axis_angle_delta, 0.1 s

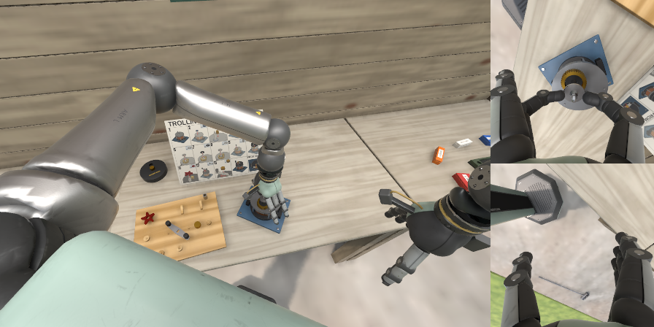R 349 -236 1182, 0 1 -100, 97 -26 -1, 126, tips 0 -75 145, 23 74 147, 0 74 147, -23 74 147. L 469 75 984, 0 0 -100, 57 82 0, 25, tips 0 24 129, 23 -91 139, 0 -18 131, -23 -91 138. Base. Head 20 51. Camera 127 25 1611, 59 22 -78, 34 -94 0

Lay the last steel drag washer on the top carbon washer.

left position: 0.0 0.0 -0.6; gripper: 1.0; thumb: 0.0 -0.4 -0.2; index: 0.0 -0.1 0.0; middle: 0.0 0.6 -0.2; ring: 0.0 0.0 0.0
base: 0.0 0.0 0.0
head: -0.1 0.0
